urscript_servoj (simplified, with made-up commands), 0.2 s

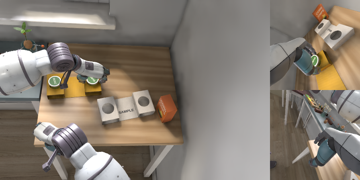R joints 15 29 -51 131 28 -74 -4, 324 63 56, 1 -1 -100, 39 92 0, 74, tips 22 11 153, 30 105 154, 6 106 154. L joints 43 31 -54 100 42 -59 -15, 652 22 61, 21 11 -97, -47 88 0, 58, tips 21 -18 153, 30 -97 155, 6 -98 154. Torso joints 569. Base. Camera 74 -228 1051, 52 5 -86, 29 -95 12
right: servoj([0.2572, 0.5063, -0.8871, 2.2796, 0.4959, -1.2850, -0.0781])
right: rq_move(95)
right: set_thumb([0.022, 0.011, 0.153])
right: set_index([0.030, 0.105, 0.154])
right: set_middle([0.006, 0.106, 0.154])
left: servoj([0.7487, 0.5418, -0.9381, 1.7404, 0.7367, -1.0247, -0.2636])
left: rq_move(130)
left: set_thumb([0.021, -0.018, 0.153])
left: set_index([0.030, -0.097, 0.155])
left: set_middle([0.006, -0.098, 0.154])
set_torso([0.569])
set_base([0.000, 0.000, 0.0000])

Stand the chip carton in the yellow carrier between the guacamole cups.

right: rq_move(96)
left: servoj([0.7651, 0.5471, -0.9316, 1.7647, 0.7506, -1.0535, -0.2567])
left: rq_move(119)
left: set_thumb([0.021, -0.017, 0.153])
left: set_index([0.030, -0.100, 0.155])
left: set_middle([0.006, -0.099, 0.154])
